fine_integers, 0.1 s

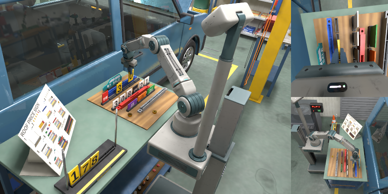R 654 -317 983, 0 -26 -97, -100 0 -1, 5. Base. Camera -256 1067 1905, 40 -72 -56, -84 -53 9
65449,-31677,98281,20799,-20882,2800,487,0,0,0

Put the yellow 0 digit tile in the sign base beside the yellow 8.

63695,-26710,100147,20798,-20876,2732,0,2,1,3
